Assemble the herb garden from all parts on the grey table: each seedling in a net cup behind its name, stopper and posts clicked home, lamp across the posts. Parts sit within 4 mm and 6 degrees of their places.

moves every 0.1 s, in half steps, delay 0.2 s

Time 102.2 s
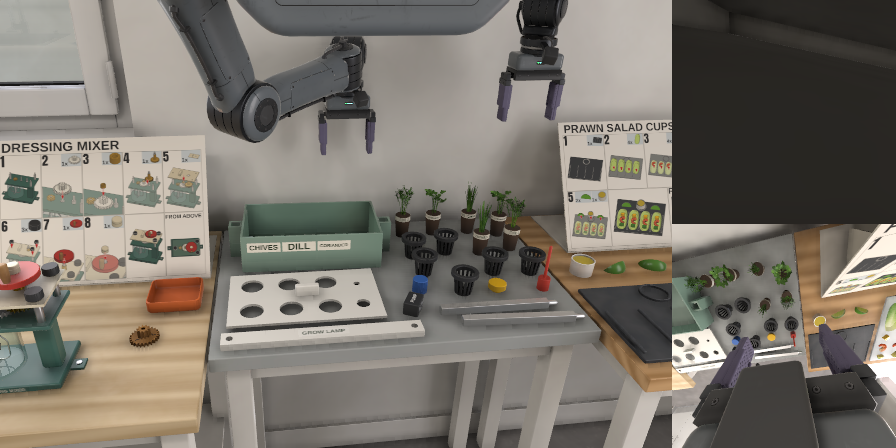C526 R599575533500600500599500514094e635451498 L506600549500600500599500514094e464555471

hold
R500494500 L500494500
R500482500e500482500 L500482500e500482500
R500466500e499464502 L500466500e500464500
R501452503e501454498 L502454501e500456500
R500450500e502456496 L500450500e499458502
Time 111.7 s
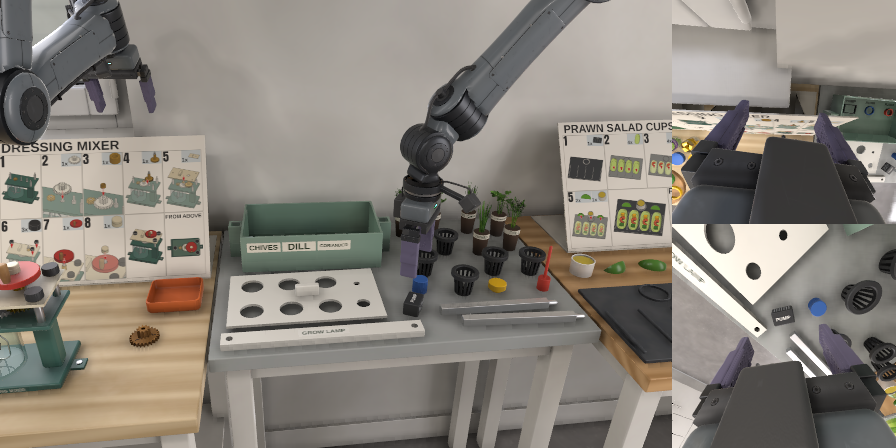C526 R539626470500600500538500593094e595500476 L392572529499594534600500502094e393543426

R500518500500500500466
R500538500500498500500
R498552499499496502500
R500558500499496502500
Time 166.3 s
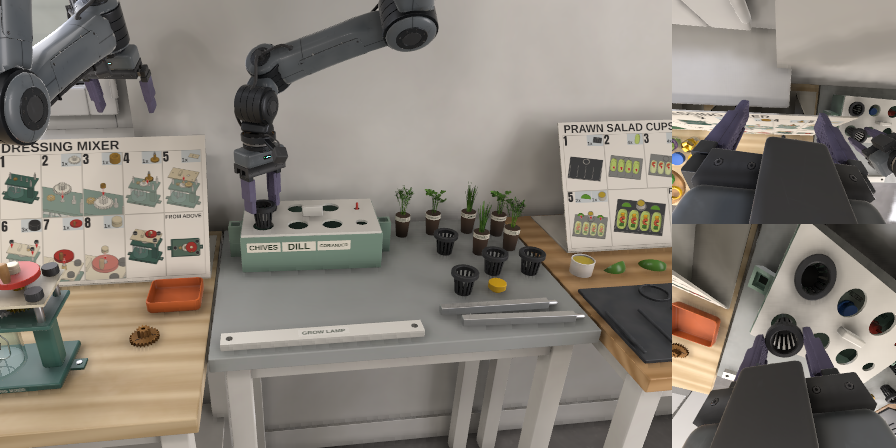C526 R462621513500600500570500572052e532524510 L392572529499594534600500502094e393543426

R499524502500500500500
R499520502
R500516500500500500515
R501510498
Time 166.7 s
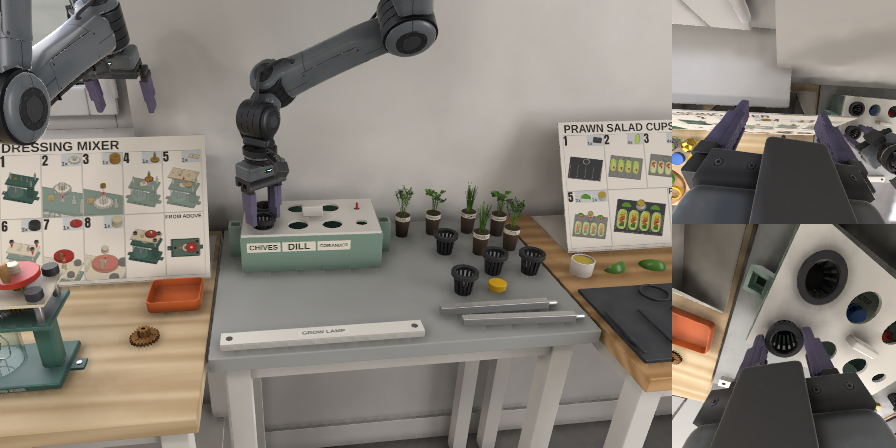C526 R462627513499600501570500572052e531526508 L392572529499594534600500502094e393543426

hold
hold
hold
hold
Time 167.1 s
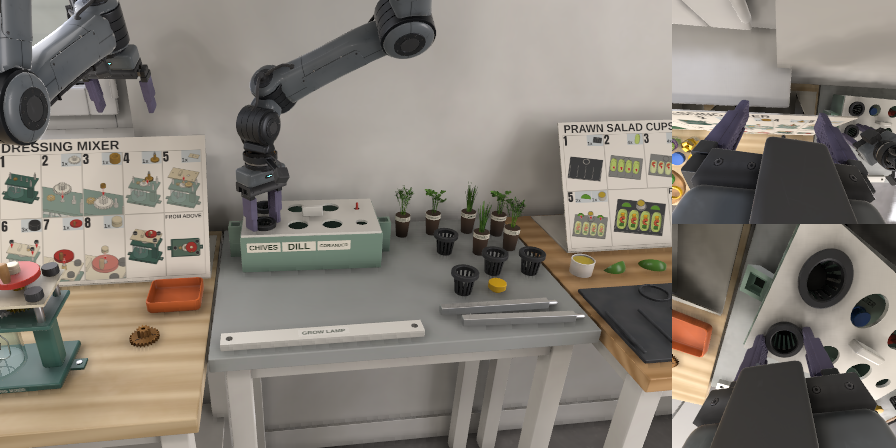C526 R462629513499600500570500572054e530526508 L392572529499594534600500502094e393543426

hold
hold
R503484499
R511466501
R532452506
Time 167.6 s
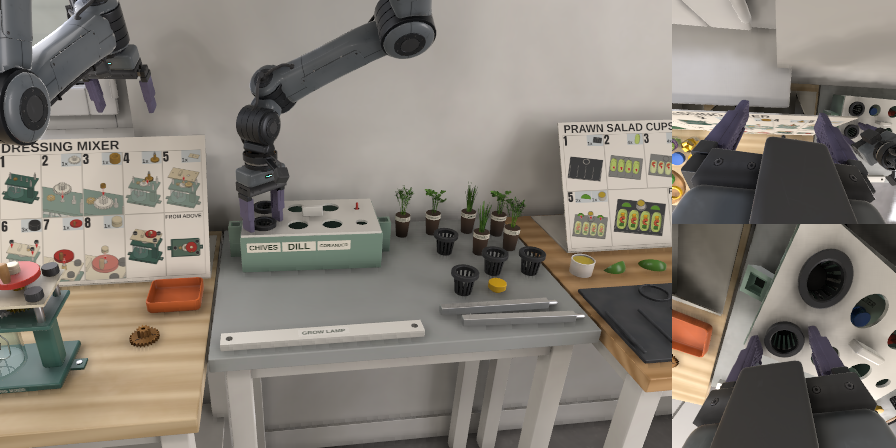C526 R462629513499600500570500572067e531526508 L392572529499594534600500502094e393543426

R557450511500498500500e563474516
R580464512502496501500e581468511
R594480515501496503500
R600494513501496503500
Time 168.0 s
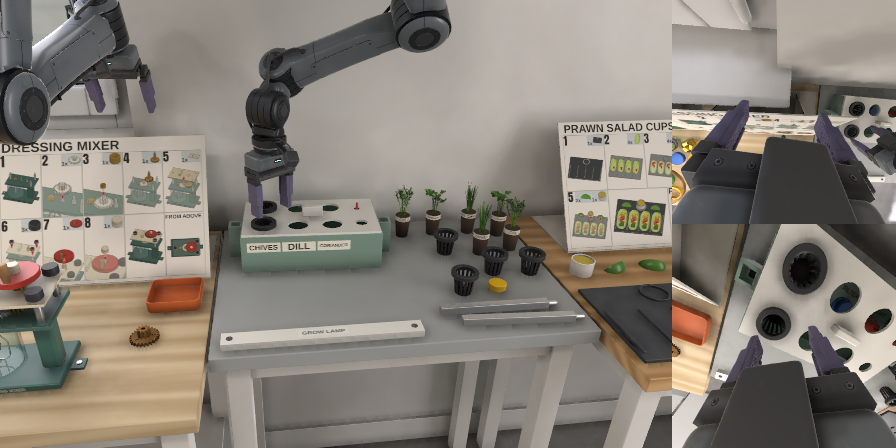C526 R471619514499600501569500572067e544521510 L392572529499594534600500502094e393544426

R599504514501494503500
R599510514501494503500
R601512515502494501500e577464476
R599514514504494502500e571462475
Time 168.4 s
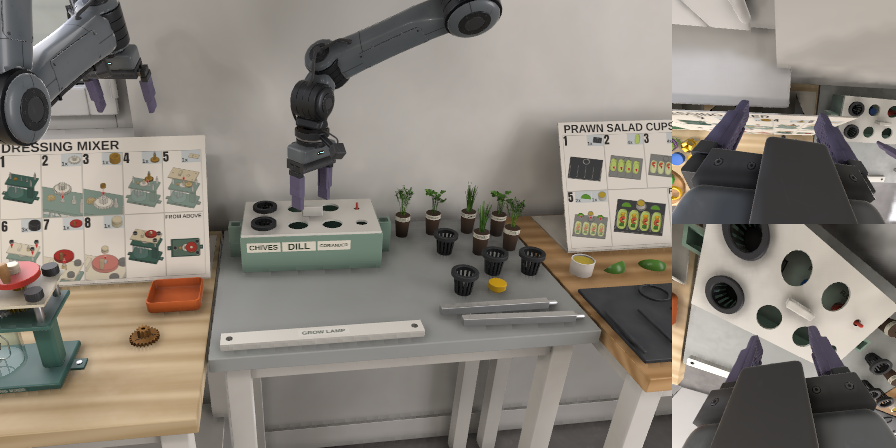C526 R493618517497600502566501575067e565514505 L392572529499594534600500502094e393544426

R598512516503494503500
R599512514501494503500
R599512514501494503500
R599514514503494503500
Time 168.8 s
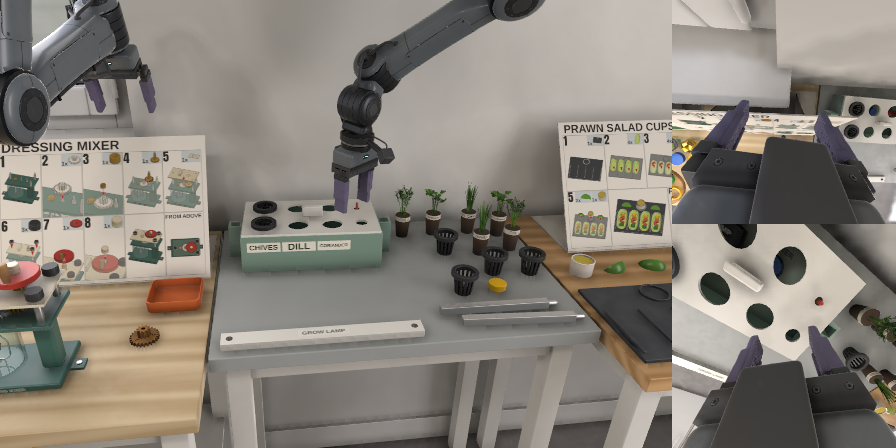C526 R515620521495600504563500578067e579506499 L392572529499594534600500502094e392544426

R599514514503494503500
R599514514e533470476
R597516514502496501500e526474481
R594520515504494502500
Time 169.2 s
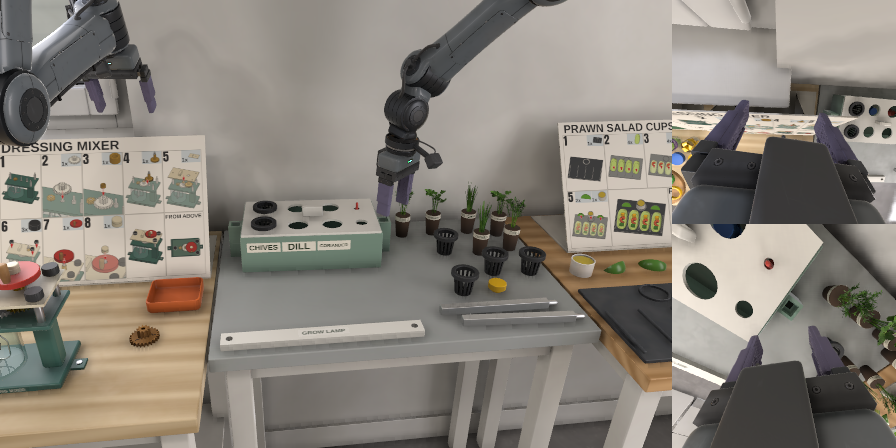C526 R537624524493600505559501581067e588500492 L392572529499594534600500502094e393544426

R589526512501496503500
R572528511
R550530510502498501500
R529528504
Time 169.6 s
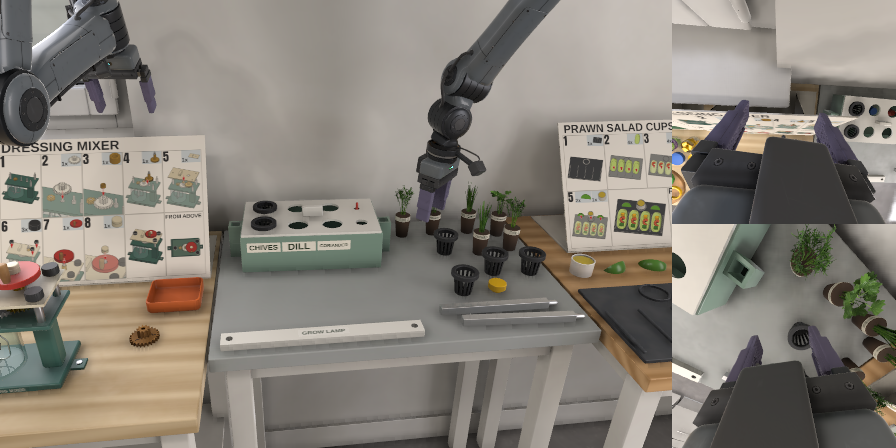C526 R557628526491599505556501583067e591498489 L392572529499594534600500502094e392544426

R515522500
R506512501
hold
hold
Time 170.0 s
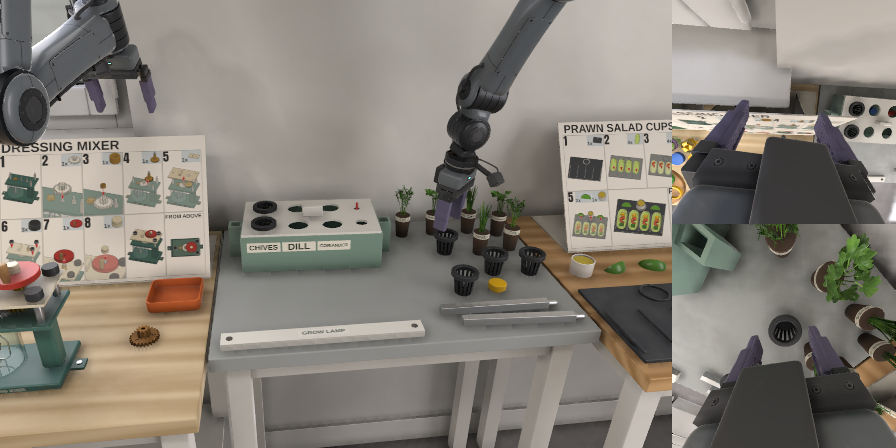C526 R563634527491599506556500583067e590501489 L392572529499594534600500502094e392544426

R497518501
R496534500
R496536500
R500526500
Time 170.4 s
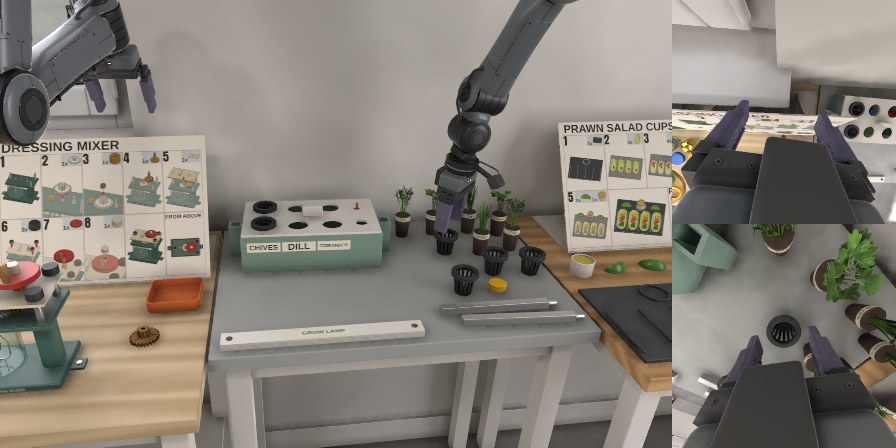C526 R563637527491599506556500583067e587504490 L392572529499594534600500502094e392544426

R502514501
hold
hold
R500500500498502499482
